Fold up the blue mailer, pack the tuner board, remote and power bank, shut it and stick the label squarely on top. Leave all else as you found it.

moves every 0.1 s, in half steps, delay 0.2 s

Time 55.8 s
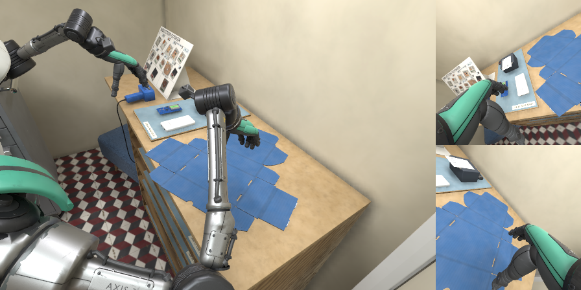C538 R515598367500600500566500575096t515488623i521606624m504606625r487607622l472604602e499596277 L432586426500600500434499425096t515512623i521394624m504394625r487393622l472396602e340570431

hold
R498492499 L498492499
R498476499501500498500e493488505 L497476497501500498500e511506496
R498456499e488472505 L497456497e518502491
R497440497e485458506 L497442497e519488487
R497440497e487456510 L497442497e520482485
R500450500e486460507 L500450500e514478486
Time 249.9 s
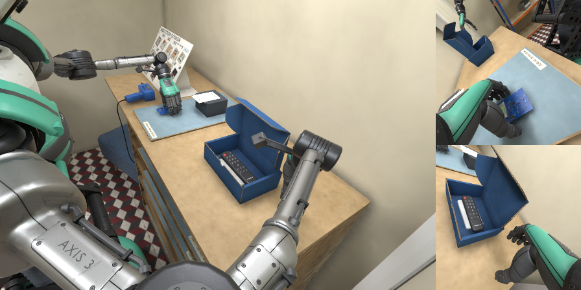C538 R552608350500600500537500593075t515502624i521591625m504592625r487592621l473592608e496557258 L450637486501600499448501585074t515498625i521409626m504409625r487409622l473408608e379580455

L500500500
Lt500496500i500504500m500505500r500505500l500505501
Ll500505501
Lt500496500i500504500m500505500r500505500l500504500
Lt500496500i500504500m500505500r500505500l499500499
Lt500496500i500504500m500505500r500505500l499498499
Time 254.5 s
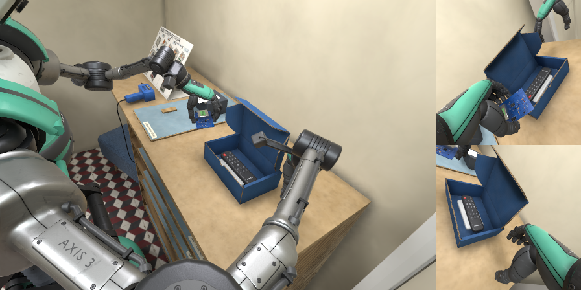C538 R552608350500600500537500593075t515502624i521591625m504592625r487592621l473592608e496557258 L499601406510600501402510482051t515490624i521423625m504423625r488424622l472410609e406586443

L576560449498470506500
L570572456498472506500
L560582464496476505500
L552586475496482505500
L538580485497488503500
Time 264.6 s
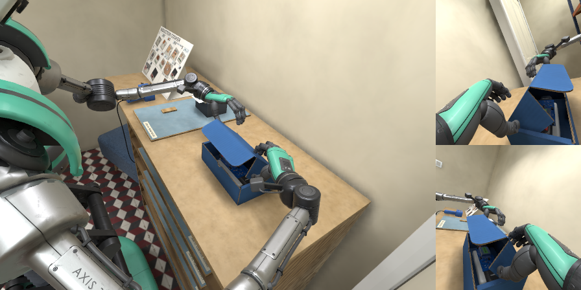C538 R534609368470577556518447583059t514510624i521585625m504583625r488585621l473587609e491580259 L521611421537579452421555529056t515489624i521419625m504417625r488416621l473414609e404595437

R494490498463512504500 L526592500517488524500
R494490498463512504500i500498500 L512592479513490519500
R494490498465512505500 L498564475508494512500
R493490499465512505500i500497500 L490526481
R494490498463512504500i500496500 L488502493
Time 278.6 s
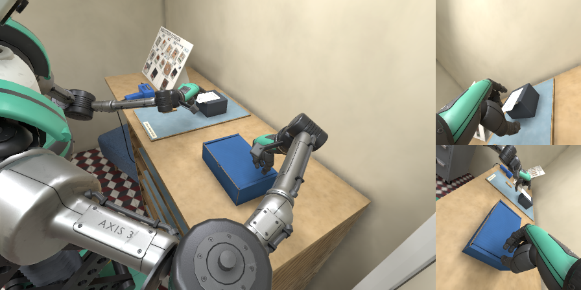C538 R538611366510599505460499592012t515533625i521560626m504560625r487561621l473563609e502564273 L486615464523577560465564432047t515490625i515399625m506456575r490460566l479461560e382610432

L484514529511462493500t501489499i500515503m500500497r500500497l500500498
L484514529511462496500t500501500i499500500m499500500r500500499l501500500
L484514529511460496500t500498500i500501499m500500501r500500501l500500501
L484512529509460495500t500499500i500504498l500500501e545494486
L485512524509466495500t499495500i500507499e540490489
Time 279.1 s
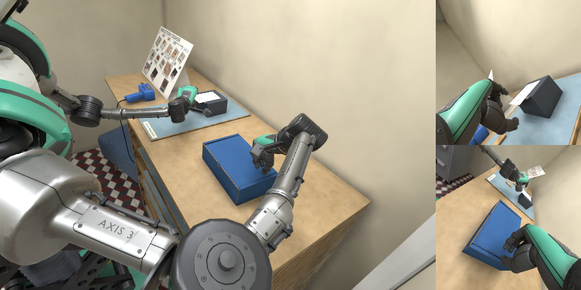C538 R538611367510599505460499592012t515533625i521560626m504560625r487561621l473563609e502564273 L481618472505570572492572431039t515485625i515405627m506456574r490460566l479461559e391611426

L490506515507478498500t500498500i500508499
Lt500498500i500511500
Lt500498500i500512500
Li500512500
Lt500498500i500505500
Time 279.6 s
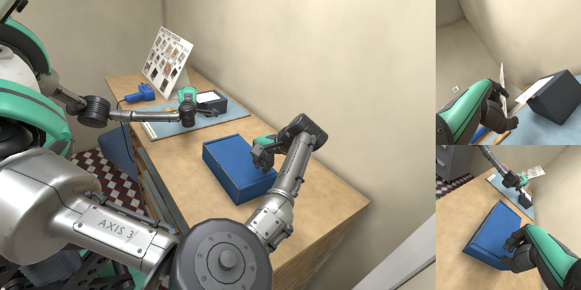C538 R538611366510599505460499592012t515533625i521560626m504560625r487561621l473563609e502564273 L479620475494566575505575434026t515480625i515421626m506456574r490460566l479461560e397610425

Li500502500
L502500501t501489498i501510498m500500498r500500498l500500498
L511500506498500499500t500499500i500502500m499500500r500500499l501500500
L520502511497502497500t500494499i500507499m500500499l501500500
L524502515t501486496i502514496m500500498r500499498l500500498
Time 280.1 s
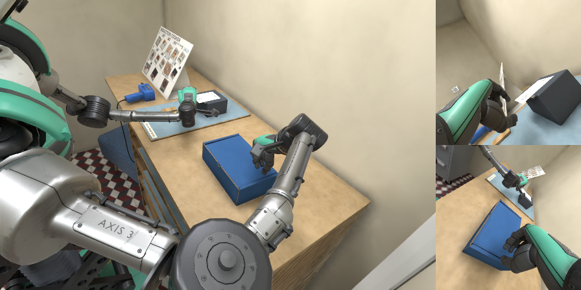C538 R538611367510599505460499592012t515533625i521560626m504560625r487561621l473563609e502564273 L480620476494566575505575434014t516473624i516432625m506456573r490460565l479461559e398609424

L526500516t500501500i499500500m500500501r500500501l500500501
L526498516t500497500i500502500m500500501r500500499l501500500
L523498513500500500500t499508502i498493502m500500502r500500502l500500501
L514498509r500500501
Ll500500501
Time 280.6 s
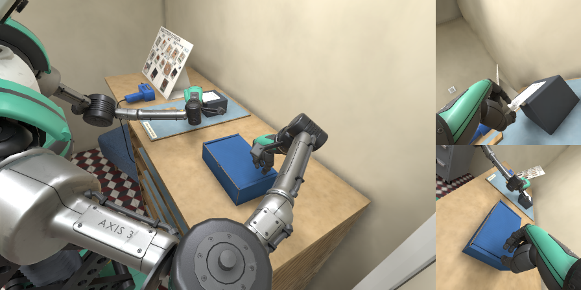C538 R538611367510599505460499592012t515533625i521560626m504560625r487561621l473563609e502564273 L486620480495567574505574433008t516469623i516436624m506457574r490460565l479461559e404607424

hold
L500498500
Lt500497500i500501500
Lt500496500i500503500
Lt500496500i500503500
Lt500496500i500503500
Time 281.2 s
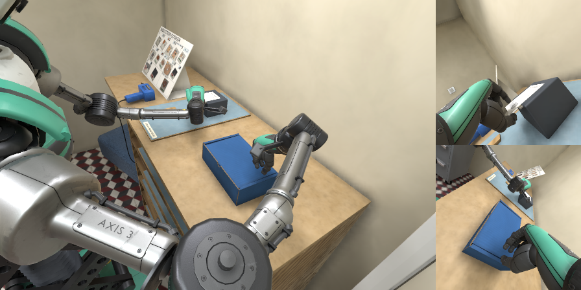C538 R538611367510599505460499592012t515533625i521560626m504560625r487561621l473563609e502564273 L487620480495567574505574433012t515472624i515433625m506456574r490460566l479461560e404606424

Li500504500
Lt500497500
Lt500497500i500504500
Lt500497500i501504500
Lt500497500i501504500
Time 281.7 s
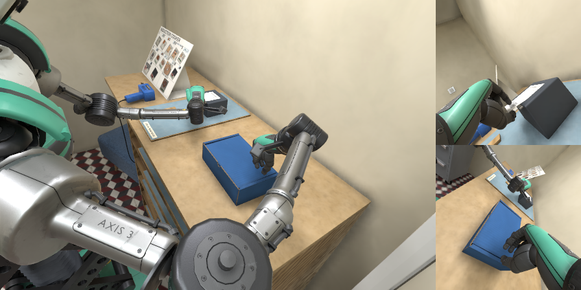C538 R538611367510599505460499592012t515533625i521560626m504560625r487561621l473563609e502564273 L487620480495567574505574433004t515467624i515439625m506457574r490460566l479461560e404606424

Lt500497500i501504500
Lt500497500i500504500
Lt500497500i500504500
Lt500497500i500504500
Lt500496500i501504500
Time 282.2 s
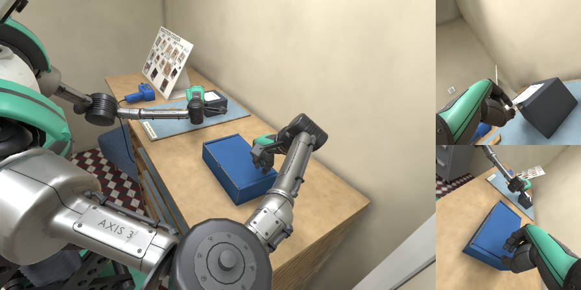C538 R538611367510599505460499592012t515533625i521560626m504560625r487561621l473563609e502564273 L487620480495567574505574433000t515462624i516445625m506457574r490460566l479461560e404606424

Li500501500
Lt500499499i500502499
Lt500493498i501509497m500500499r500500499l500500499
Lt501487495i503515494m500500497r500500497l500500497
Lt502484493i504518492l501500497
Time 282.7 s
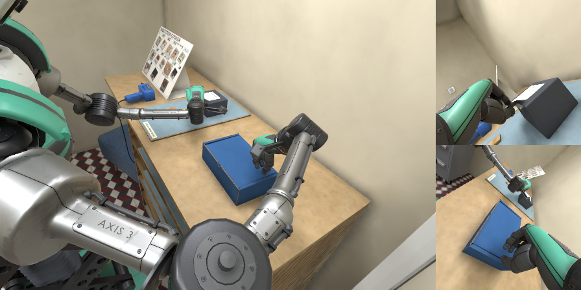C538 R538611366510599505460499592012t515533625i521560626m504560625r487561621l473563609e502564273 L487620480495567574505574433000t515461624i516446626m506456574r490460566l479461560e404606424

Lm500500497r500500497
Lt501485494m500500497r500500497l501499497
Li503517493m500500497r500500497
Lm500500497r500500497l500500498
L501498498m500500497r500500497l500500498
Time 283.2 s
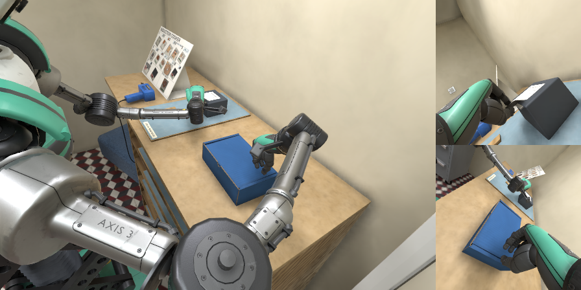C538 R538611367510599505460499592012t515533625i521560626m504560625r487561621l473563609e502564273 L487620480495567574506574433000t516459623i517448625m506456569r490460562l479460555e404606424

L503490500m500500497l500500498
L503480500
L503468500m500500497r500499498l500499498
L501458498
L500446497t499488495i498516493m500499498
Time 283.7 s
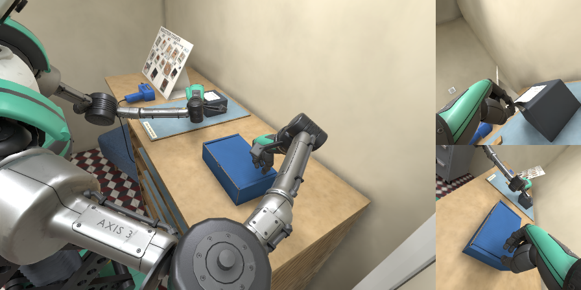C538 R538611367510599505460499592012t515533625i521560626m504560625r487561621l473563609e502564273 L487617480495567574505574433000t517458623i522448626m506456565r490460558l479460552e404606424

L497438497t501490497i498513494r499499499l500499499
L497434500
L499432502t505490497r500498499l500499500
L499432502t505495498i498507497e510480519
L499436502t506496499r500499500
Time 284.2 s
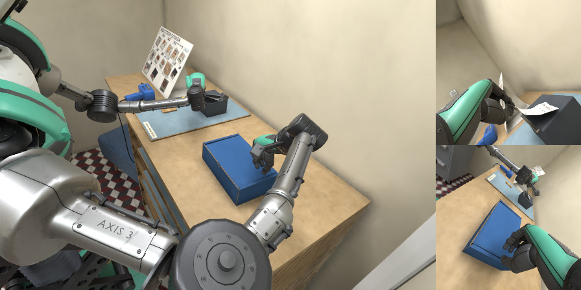C538 R538611366510599505460499592012t515533625i521560626m504560625r487561621l473563609e502564273 L487603480495567574505574433000t513457623i520449625m506455563r490458556l478458551e406603427

L500460500i499507498
L500484500i500506498m500500501
hold
hold
R502502501 L512500473500514500500
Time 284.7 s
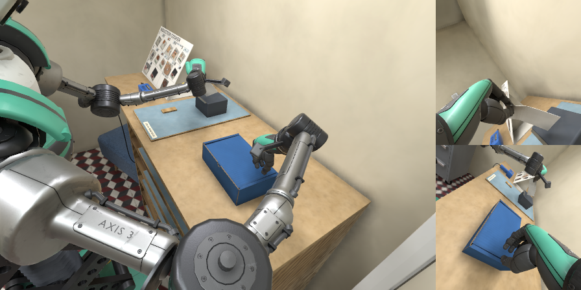C538 R538611367510599505460499592012t515533625i521560626m504560625r487561621l473563609e502564273 L487592480495567574505574433000t514459624i517449625m506455563r490457556l478458551e407600429

R503504500 L523500447500530500500
L529500430500538500500
L529498433500540500500
L531496434500540500500
L531496434500538500500t504492497e479508503
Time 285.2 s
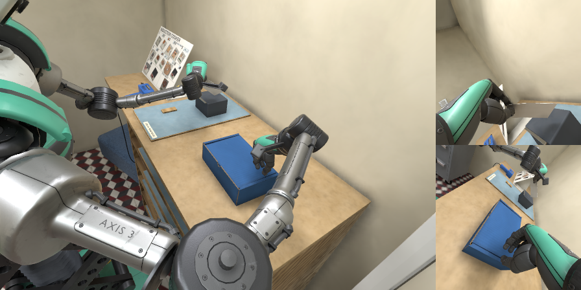C538 R539611367509599505460499592012t515533625i521560626m504560625r487561621l473563609e502564273 L491593472507567574494574433000t515460624i517449625m506455564r490457556l478458551e404603428

L531496434501538498500e482504506
L531496434500538500500
L531496434500538500500
L532494436500538500500t504493498
L531494437500540500500
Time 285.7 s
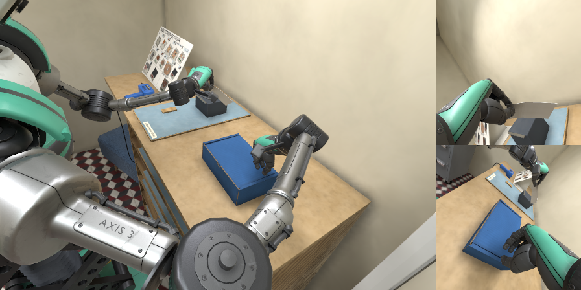C538 R539611367510599505460499592012t515533625i521560626m504560625r487561621l473563609e502564273 L500592454531567567472574439000t516459624i517449625m506455564r490457556l478458551e399606429

L531496437500540500500t504492497e490498510
L531496437501538498500e491496511
L532496436501538498500t504493498e495496509
L532498436500540500500t504491497i501508497e495496509
R500500500 L532500439500540500500t503490496i501509496m500500499e498494509
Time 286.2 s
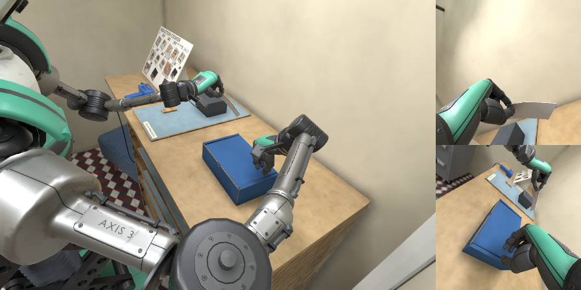C538 R539611367510599505460499592012t515533625i521560626m504560625r487561621l473563609e502564273 L509591437552567553454574452000t516459624i517449625m506455564r490457556l478458551e396606430

L532502439498538499500t504488496i502511496e500492510
L534504437498538499500t504486495i502512495
L534506437500538500500t504485494i502514494
L532508439500540500500t504484494i502515493
L532512439500540500500
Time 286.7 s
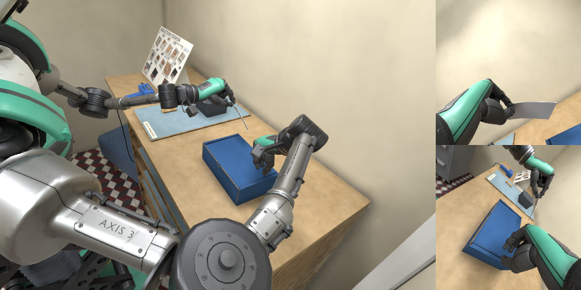C538 R539611367510599505460499592012t515533625i521560626m504560625r487561621l473563609e502564273 L519591418568567531440575472000t516459624i517449625m506455563r490457556l478458551e397604432

L534514440500538500500
L535518438500538500500e518480510
L533522441498536499500e518480510
L519532464500524500500e507492504
L501538486
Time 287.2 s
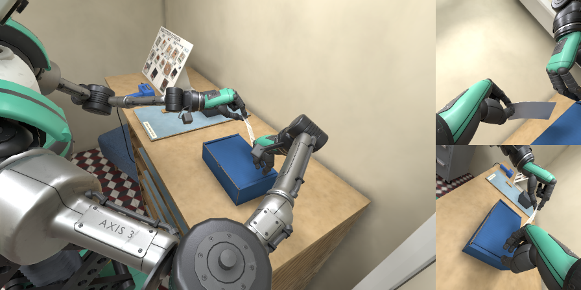C538 R539611367510599505460499592012t515533625i521560626m504560625r487561621l473563609e502564273 L527595401574567507434575494000t516458624i517449625m506455563r490457556l478458551e401600434

L483534499500502500500t504488495i502513495
L469526500t504493497i501508497
L464524499t503495498i501506498
L466528500
L469532500m500500501
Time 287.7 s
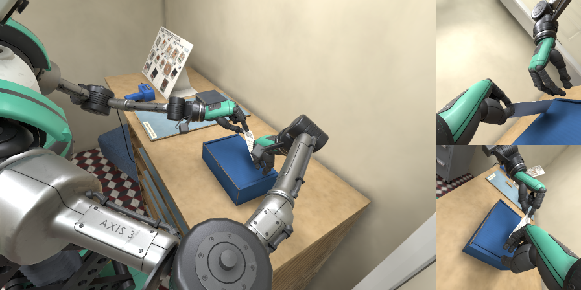C538 R539611367510599505460499592012t515533625i521560626m504560625r487561621l473563609e502564273 L526602398575567501433575499000t516459624i517448625m506455563r490457556l478458551e397603433

L472534500t503493498
L477536499
L479538501
L482542500
L486540499
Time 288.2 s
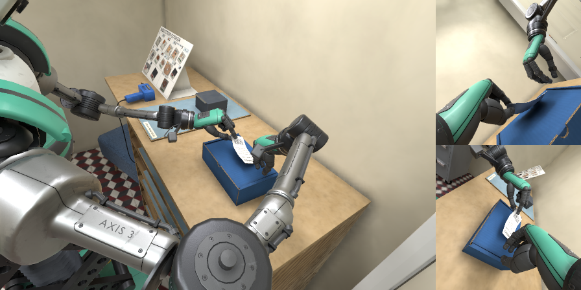C538 R539611367510599505460499592012t515533625i521560626m504560625r487561621l473563609e502564273 L518612398575567501433575499000t516459624i517448625m506455564r490457556l478458551e387609431

L493526499
hold
L500500500
hold
hold
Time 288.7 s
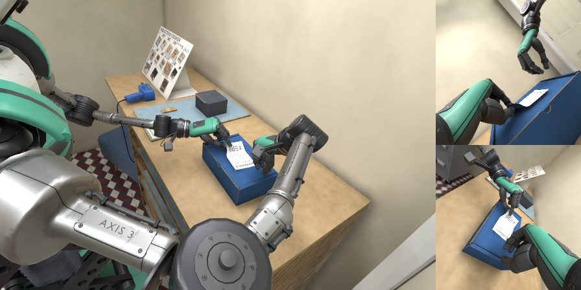C538 R539611367510599505460499592012t515533625i521560626m504560625r487561621l473563609e502564273 L515618398575566501434575499000t516459624i517448625m506455564r490457556l478458551e384612428

hold
hold
R499498502
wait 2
R498498499
hold
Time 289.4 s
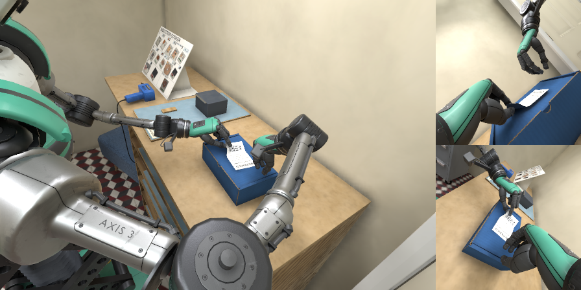C538 R539611367510599505460499592012t515533625i521560626m504560625r487561621l473563609e502564273 L515618398575567501433575499000t516459624i517448625m506455564r490457556l478458551e384612428

L497500497500494500500
R500500500 L495500493500484500500e500518472
L495500491500480500500
Li501507498
hold
Lt502494498
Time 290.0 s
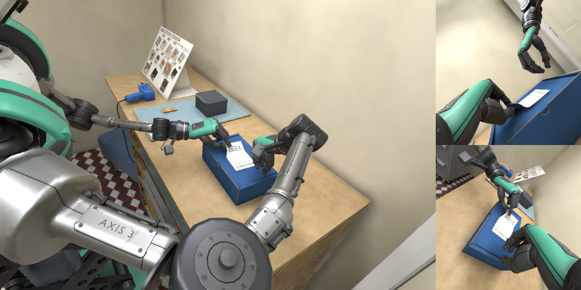C538 R539611367510599505460499592012t515533625i521560626m504560625r487561621l473563609e502564273 L514618397574567508434575493000t516459624i517448625m506455564r490457556l478458551e384615423

Ll501501501
R491500514
R475504539
R462506562
R457508568
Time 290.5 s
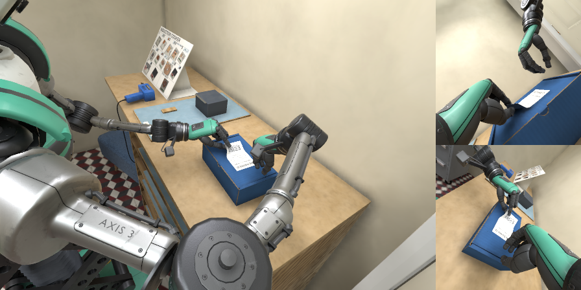C538 R538611368510599505460499592012t515533625i521560626m504560625r487561621l473563609e503565275 L514618397574567508434575492000t516460624i517449626m506455564r490457556l479459551e384615423

R465516559
R473534542
R485542524e502510517
R492534509
R499520502500502500500
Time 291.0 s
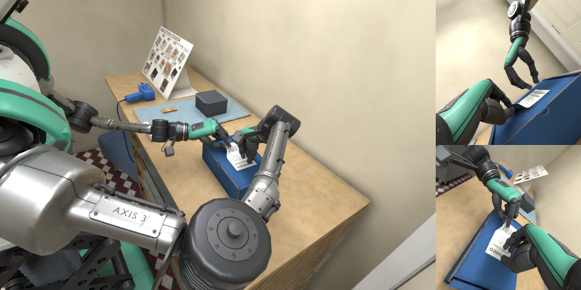C538 R529615382510599505460499592012t515533625i521560626m504560625r487561621l473563609e504567282 L514618397574567508434575492000t516460624i517449626m506455564r490457556l479459552e384615423

R498516499
R500520497
Ri500501500 Lt502492497i501507497
Lt503490497i502509497
Lt503489496i502511496m500500499l500499500
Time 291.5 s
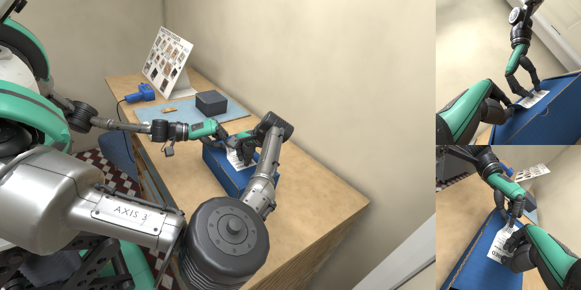C538 R528619383510599505461499592012t515533625i521559625m504560625r487561621l473563609e504568283 L514618397574566508434575493000t516460624i517449626m506455564r490457556l479459552e384615423

Rt501501499i500501500 Lt502491497i501509496l500499499
Lt501496498i500505498
Rt501501500i501502501 Lt500501500i500499500m500500501l500501500
Ri500502500
Rt501509498i500498499m500498499 Lt500502500i500498500
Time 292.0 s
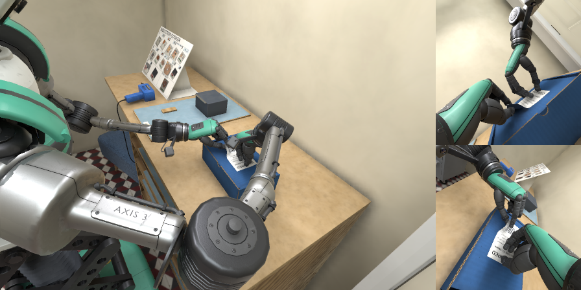C538 R528619383510599505461499592013t514532624i521560625m504560625r487561621l473563609e504568283 L514618397574566508434575492000t515460624i517448625m506455563r490457556l478458551e384615423

Rt502515495i500494498m500496499 Lt500502500i500498500
Rt502517495i500492498m500496499 Lt500502500i500497500
Lt500508500i499491500m500500502r500500503l501501502
Rt499489504i500506503m500503502 Lt500509500m500503504r500501504l501502505
Ri500508503m500504501 Lt499509500i499494500m500502505r500503505l501502505
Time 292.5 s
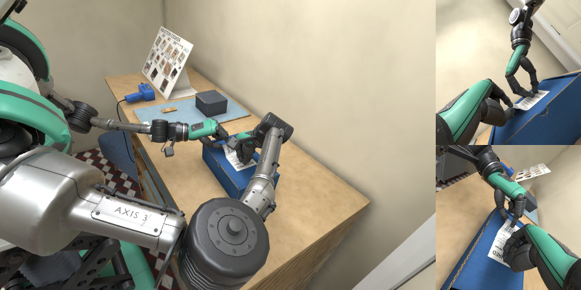C538 R528620384510599505460499592000t515545621i521554623m504557624r487561621l473563609e504568283 L514618397574566508434575492000t516464624i517445625m506455564r490457556l478459551e384615423

Ri500509503m500504501 Lt499507500m500500503r500502505l500500502
Rt500490503i500510504 Lt499506500m500500503r500501505l500500502
Rt500488503i501511504 Lt500500501m500500502r500499503
Rt501488502i501512503 L502502501t500498501m500500502r500500502l501501502
Rt501488502i501513503 Lm500500502l501500502
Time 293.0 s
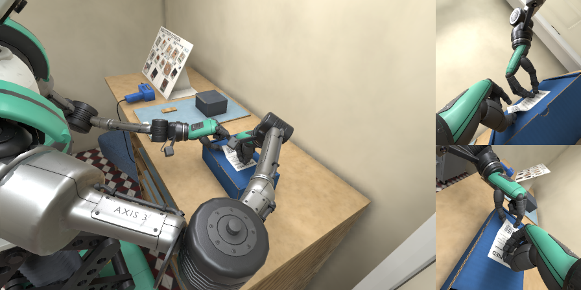C538 R528620383510599506461499592003t515539623i520555624m504560625r487561621l473563609e504568283 L514618397574566508434575492011t515473624i516437625m506457570r490460564l478461557e384615423

Rt501489502i501513503 Lt500498500m500500502r500500501
Rt501490502i501513503 Lm500500502
Rt500490502i501513503 Lt500498500m500499502l500500501
Rt500491502i501513503
R501518498 L504502501
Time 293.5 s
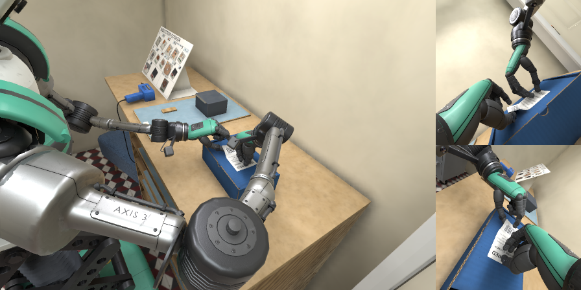C538 R528620383510599505461499592011t515534624i521558625m504561625r487561621l473563609e504568283 L514618397574566508434575492008t515471625i516437625m506457573r490460566l479461559e384615423

Rt500493502
Ri500512502
L502500501
Rt500494502i500511502
Rt500494502 L499502504
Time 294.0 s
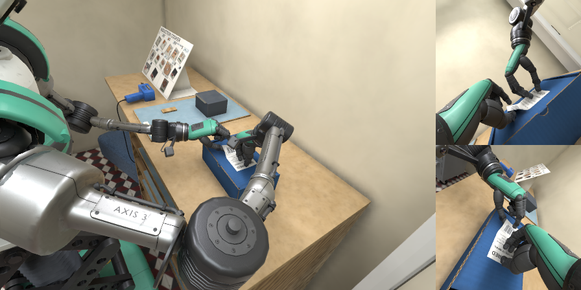C538 R528619383510599505461499592014t515532624i521561625m504561625r487561621l473563609e504568283 L514618397574566508434575492007t515469625i516437625m506456574r490460566l479461560e384615423

Rt500494502 L495502509
Rt500495501i500507502 L494500511
L492500509
Rt500496500i501505501 L494500508
Rt500497500i501504501 L494500508
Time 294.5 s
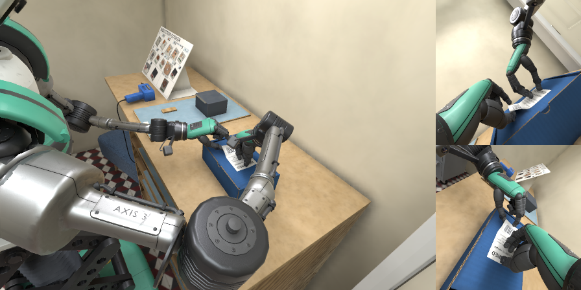C538 R528619384510599505461499592016t515531625i521564626m504561625r487561621l473563609e504568283 L513618398574566509434575493007t515469625i516437625m506456574r490460566l479461560e382615424

Rt500498500 L494500508
Ri500503500 L494502508
Rt499499500i500502500 L494502508
Rt499500500 L494500508
Ri500500501
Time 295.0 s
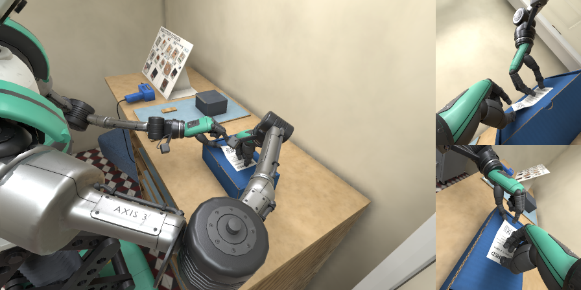C538 R528619384509599506461498592017t515530625i521564626m504561625r487561621l473563609e504568283 L511618400574566508434575492007t515469625i516437625m506456574r490460566l479461560e380614425

Rt499501500i500499500
hold
Rt499502500i501498500
Rt499503500 L503500503
Ri500497500 L498490509
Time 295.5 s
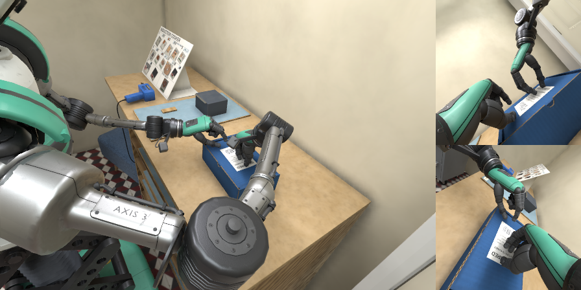C538 R528619384509599506461498592017t515531625i521564626m504561625r487561621l473563609e504568283 L510617400574566508434575492007t515469625i516437625m506456574r490460566l479461560e379614426

R501518496t499500499i500499499m500502500r500503500l500503500 L492478519
R500518497 L480470530
R500518500i500499499r500502500 L473468540t500502500i499498500
R499516502t500496500i500502500m500504500r500503500l500503500 L466466545t500508500i499492500e465464546
R500516503r500503500 L462464546t500513500i499487500
